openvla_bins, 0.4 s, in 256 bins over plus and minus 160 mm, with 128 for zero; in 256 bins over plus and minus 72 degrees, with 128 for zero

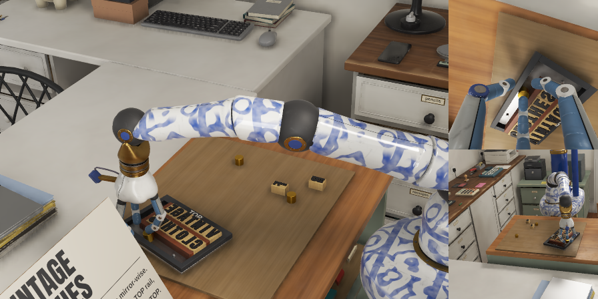R -184 165 1492, -1 83 55, 70 -39 60, 31, tips 0 -24 147, 21 12 147, -19 11 145. Base. Camera 988, -5 -84 -54

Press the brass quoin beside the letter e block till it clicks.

128 132 130 128 128 128 60 128 128 128 128 128 128 127 128 129 128 128 128
